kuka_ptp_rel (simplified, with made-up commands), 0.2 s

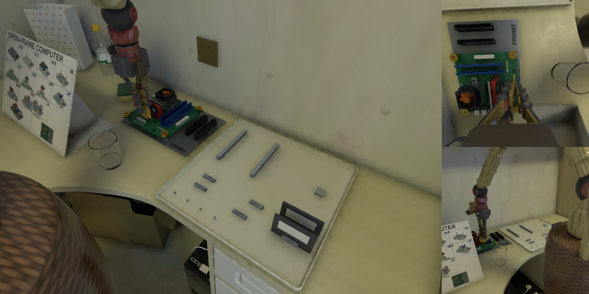R joints -4 28 37 82 -1 33 114, 615 42 888, -1 -1 -100, -94 33 1, 4. Torso joints 313. Base. Camera -2 -407 1379, 70 21 -68, 29 -96 0

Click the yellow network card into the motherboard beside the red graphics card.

PTP_REL {A1 -2.04, A2 2.55, A3 -0.95, A4 -2.79, A5 0.04, A6 1.17, A7 2.01}
GRIP(0.0)
